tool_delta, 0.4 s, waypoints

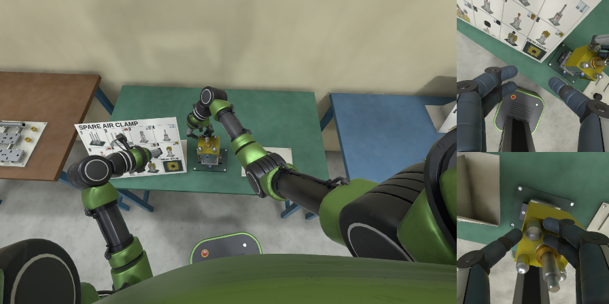R -120 810 487, -1 100 0, 95 1 32, 25, tips 0 -22 145, 12 21 147, -12 20 147. L -274 660 301, -6 92 40, 88 -14 46, 39, tips 0 29 146, 12 -27 146, -12 -28 146. Base. Camera 1001, 0 89 45, 100 0 0

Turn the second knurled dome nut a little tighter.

R501510445507520510501t500501500i500500500m500500500 L500500500500500500501t500500500i500500500m500499500 B500500500
